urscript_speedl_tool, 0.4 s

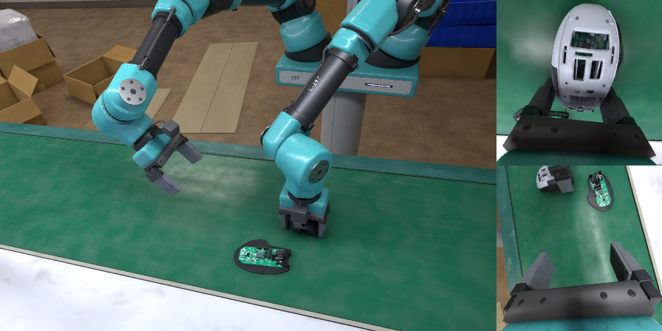R -193 506 551, 60 77 -21, -32 0 -95, 94. L 65 629 485, 0 100 0, 93 0 -36, 74. Camera 648, -7 67 74, 100 10 0

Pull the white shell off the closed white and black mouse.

speedl(in_tool([0.000, 0.000, 0.000, 0.00, 0.00, 0.00]), a=5) # right
rq_move(0) # right
speedl(in_tool([0.001, 0.049, -0.009, 0.00, -0.01, -0.76]), a=5) # left
rq_move(81) # left
